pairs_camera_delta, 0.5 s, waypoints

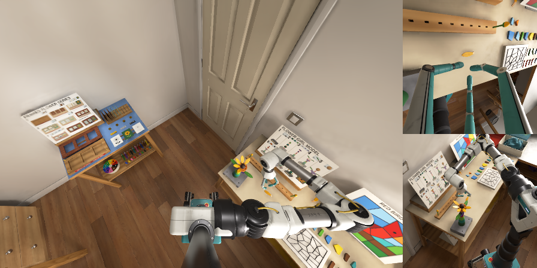R 473 365 952, 30 73 61, 9 62 -78, 24, tips 0 -25 199, 6 3 196, -21 12 199. Base. Camera 1156, -1 -49 -87

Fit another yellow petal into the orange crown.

position x=+48 y=+58 z=+69 rotation rx=+4.1 ry=+22.9 rz=+8.4 index index_x=+1 index_y=+0 index_z=+1 middle middle_x=+0 middle_y=-1 middle_z=+0 | base forward=+0 left=+0 turn_left=+0.0
